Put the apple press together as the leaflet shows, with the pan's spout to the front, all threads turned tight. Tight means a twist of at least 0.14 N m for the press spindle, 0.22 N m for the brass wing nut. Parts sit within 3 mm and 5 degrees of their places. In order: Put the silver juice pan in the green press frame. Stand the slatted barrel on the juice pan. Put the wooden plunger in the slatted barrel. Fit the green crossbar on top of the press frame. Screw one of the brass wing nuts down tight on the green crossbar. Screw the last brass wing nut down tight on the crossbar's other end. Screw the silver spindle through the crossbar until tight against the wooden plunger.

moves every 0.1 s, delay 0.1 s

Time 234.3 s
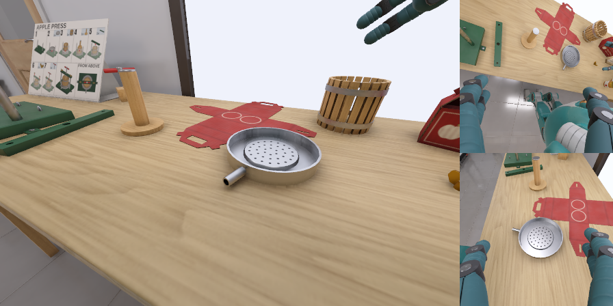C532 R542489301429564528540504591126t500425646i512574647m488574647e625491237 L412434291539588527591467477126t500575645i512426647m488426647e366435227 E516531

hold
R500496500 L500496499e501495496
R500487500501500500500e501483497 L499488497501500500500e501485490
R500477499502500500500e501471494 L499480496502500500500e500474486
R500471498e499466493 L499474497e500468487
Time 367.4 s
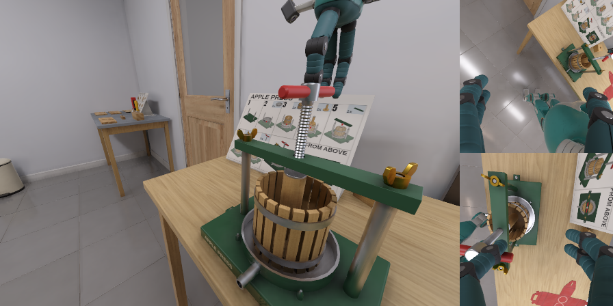C521 R538497319500600500567500574080t500451645i512548646m488548647e594440269 L401445269533588534594466495126t500575645i512426647m488426647e369437189 E504521

hold
hold
R508500488e511495492
R514501476e521494485
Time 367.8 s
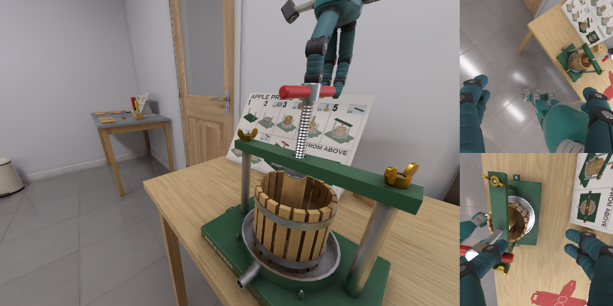C521 R539497317500600500567500574079t500452645i512548646m488548647e595439268 L401445269533588534594466495126t500575645i512426647m488426647e369437189 E504521

R508501470500499500500t500499500e519495486
R496501469
R481501476499499500500
R471500486t500498500
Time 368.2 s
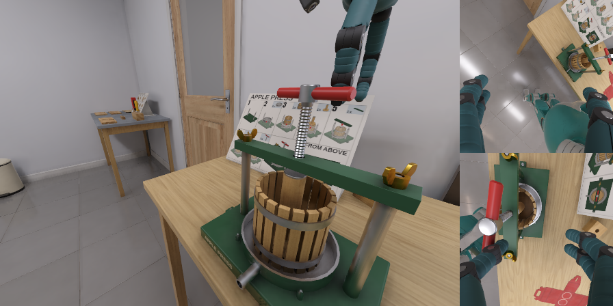C521 R539498306500600501566499575079t500452645i512548646m488548647e601437264 L401446269533588534594467495126t500575645i512426647m488426647e369437189 E504521

R468501500499499500500
R471501513500498500500
R480500524
R492500530t500499501
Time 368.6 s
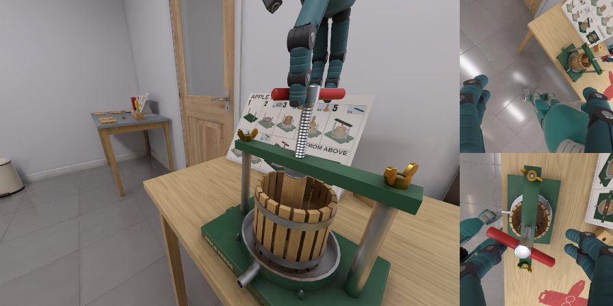C521 R527498308501600500564500577080t500450645i512548646m488548647e592437269 L401446269533588534594467495126t500575645i512426647m488426647e369437189 E504521

R506501530e491504505
R519501525500499500500e501503501
R527501514t500502500e513502495
R532502502500499500500t500503500
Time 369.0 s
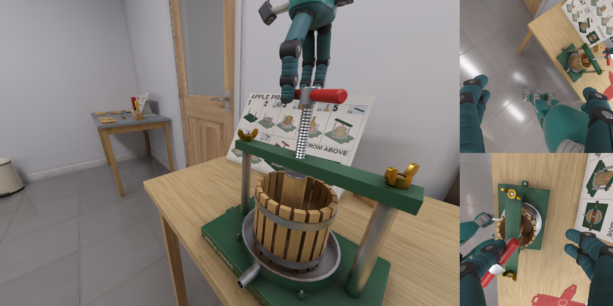C521 R533499320500600500564500577082t500448646i512548646m488548647e589440271 L401446269533588534594466495126t500575645i512426647m488426647e369437189 E504521

R528500488t500503500
R520500476500499500500t500503500
R507501470
R494501470500499500500t500501499
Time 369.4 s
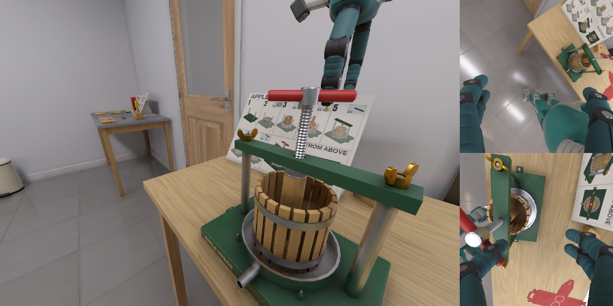C521 R541499313500600500563500578079t500452646i512548646m488548647e598439266 L401445269533588534594466495126t500575645i512426647m488426647e369437189 E504521

R481501476500498500500
R472500486
R468501500t500497500e476496513
R471501513500499500500t500497500
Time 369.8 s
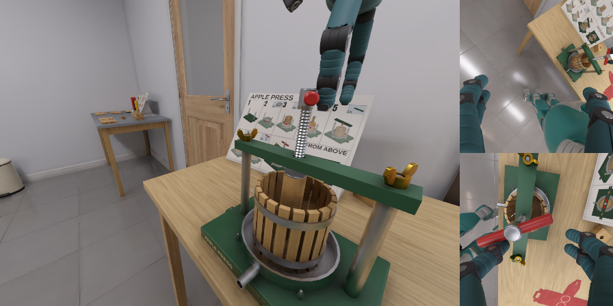C521 R532499305500600500561500579077t500454645i512548646m488548647e598438266 L401445269533588534594467495126t500575645i512426647m488426647e369437189 E504521

R480500523t500497500
R491500530500499500500t500498500
R506501530
R518501526500499500500
